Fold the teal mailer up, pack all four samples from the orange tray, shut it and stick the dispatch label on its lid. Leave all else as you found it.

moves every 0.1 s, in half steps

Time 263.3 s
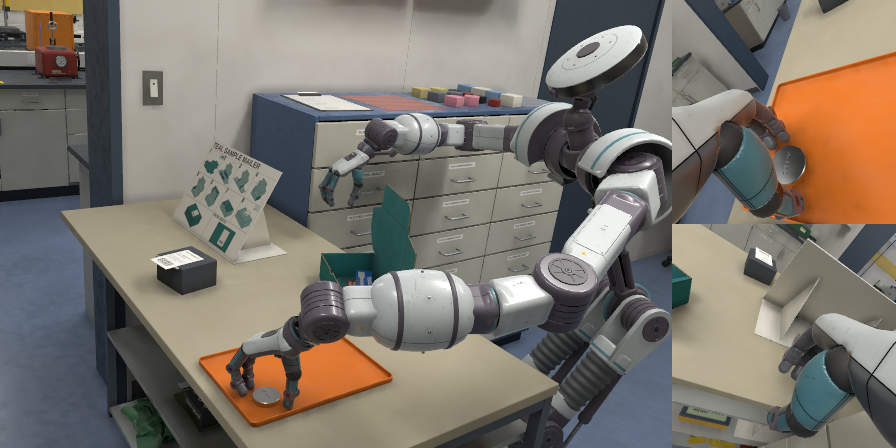C520 R517655742494600497409493460051t521523653i530593655m506594654e632609828 L483685515500600502591501458072t521488653i534396655m509396654e615621519

L500516500
hold
hold
hold
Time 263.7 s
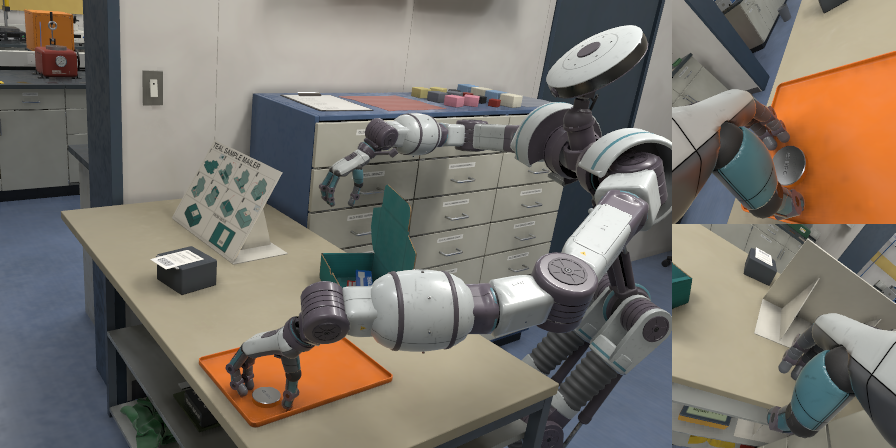C520 R518655743494600497409493460051t521523653i530593655m506594654e633609828 L483685515500600502591501458072t521488653i534396655m509396654e615621519

Lt500495500i500503499m500503500
Lt500493500i500504499m500505500
Li500505500
Li500505500
Li500505500m500504500
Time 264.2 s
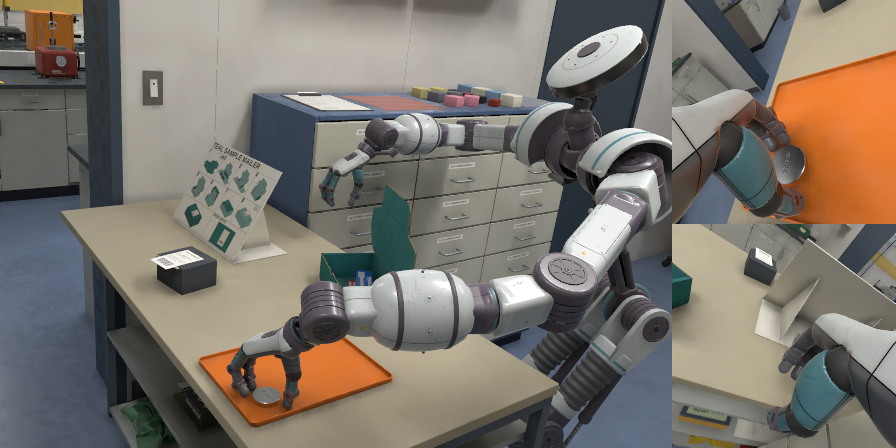C520 R518655742494600497409493460051t521523653i530593655m506594654e632609828 L483685515500600501591500458066t521486653i534401654m509400654e615621519

Li500505500m500504500
Li500505500m500504500
Lt500495500i500500501m500504500
Lt500494500i500499500m500504501
Lm500504501
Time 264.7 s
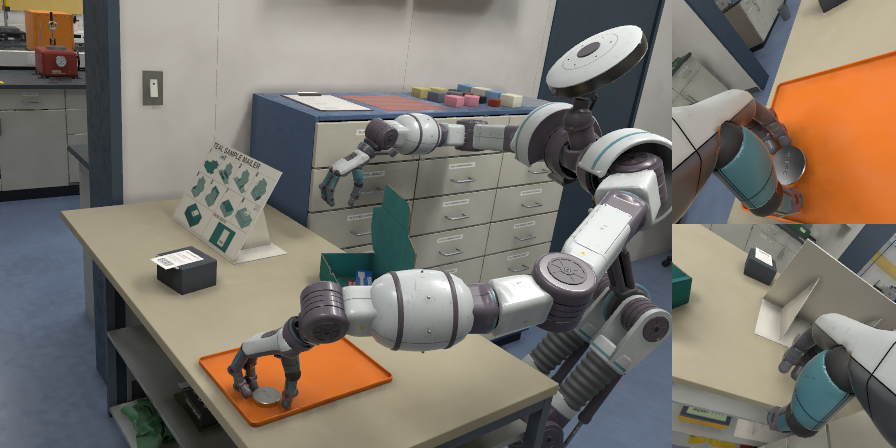C520 R518655742494600497409493460051t521523653i530593655m506594654e632609828 L483685515500600502591500458059t521485653i534405655m509405654e615621519

Lt500494500m500504500
Lm500505500
Lt500494500m500505500
Lm500499500
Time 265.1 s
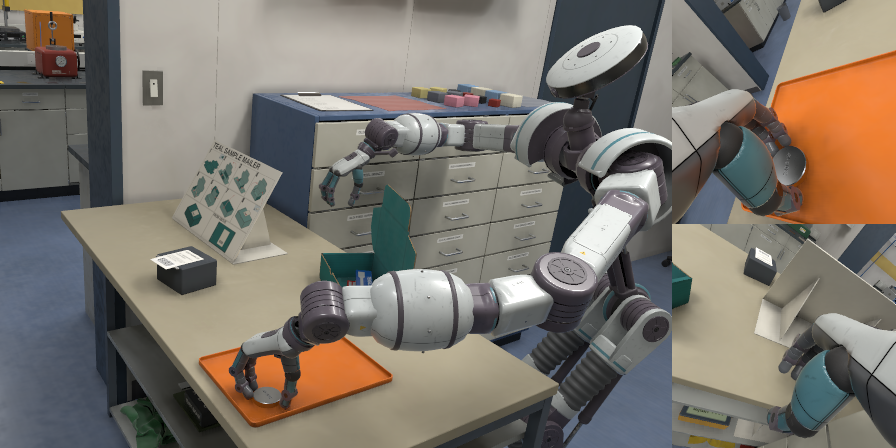C520 R518655743494600497409493460051t521523653i530593655m506594654e632609828 L483685515501600501591500458056t521483653i534404654m509409654e615621519

Lt500494500
Lt500494500m500498500
Lt500494500
hold
Lt500494500
hold
hold
Lt500493499
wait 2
Lt500495500
Lt501494500i499503500m500502500
Lt502479496i499510499m500509498
